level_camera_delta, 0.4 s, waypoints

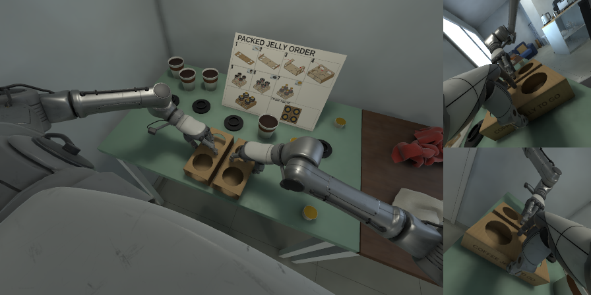R 76 611 319, -21 97 11, -87 -23 44, 49, tips 11 6 134, 16 95 135, 7 47 80, -11 44 71. L -58 621 388, 36 92 -18, -82 40 42, 50, tips 11 -5 134, 16 -95 134, 7 -47 78, -11 -44 69. Base. Head 28 57. Camera 667, 0 84 54, 100 0 0

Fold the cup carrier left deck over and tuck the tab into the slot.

R500504500498500497499t500501500i500500501m500500500r500500500 L501504499500500501485t500496500i500504501m500500498r500500498 B500500500
